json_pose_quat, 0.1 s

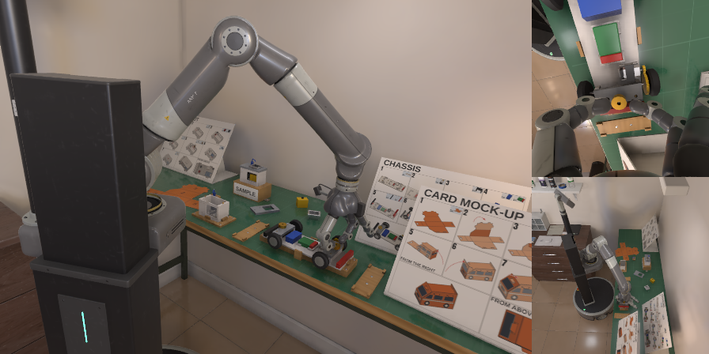R 209 -529 64, 0 1 -100, 77 -63 -1, 28, tips 0 -27 158, 30 125 157, 0 24 160, -30 125 157. Base. Camera -641 -450 539, 93 15 -33, 19 -98 7
{"arm": {"position": [0.209, -0.529, 0.064], "rotation": [0.005, -0.904, -0.428, -0.002], "gripper": 0.028, "thumb": [0.000, -0.027, 0.158], "index": [0.030, 0.125, 0.157], "middle": [0.000, 0.024, 0.160], "ring": [-0.030, 0.125, 0.157]}, "base": [0.000, 0.000, 0.000]}

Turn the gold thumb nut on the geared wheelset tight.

{"arm": {"position": [0.210, -0.528, 0.065], "rotation": [0.006, -0.787, -0.617, -0.001], "gripper": 0.027, "thumb": [0.000, -0.026, 0.157], "index": [0.030, 0.124, 0.157]}}
